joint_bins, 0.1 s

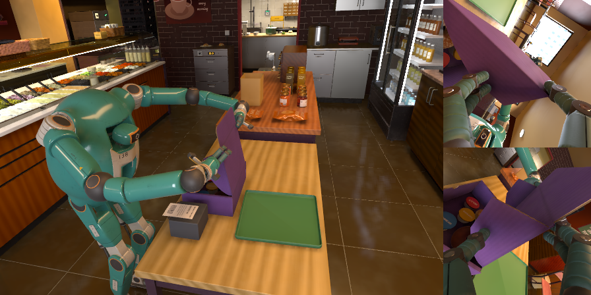R joints 69 40 -29 55 127 -78 -44, 605 -86 233, 0 97 -25, 53 21 82, 86, tips 0 -52 145, 12 51 147, -12 50 147. L joints 70 62 -57 64 -17 69 -63, 578 180 235, 8 -98 -19, 48 -13 87, 87, tips 0 52 145, 12 -52 146, -12 -51 147. Torso joints 473. Base. Camera 942 -988 751, -31 85 -43, 95 32 -4

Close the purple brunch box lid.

119 129 132 139 127 130 116 174 128 128 129 128 128 128 128 128 128 119 133 134 142 127 119 114 174 128 128 128 128 128 128 128 128 128 128 128 128 128
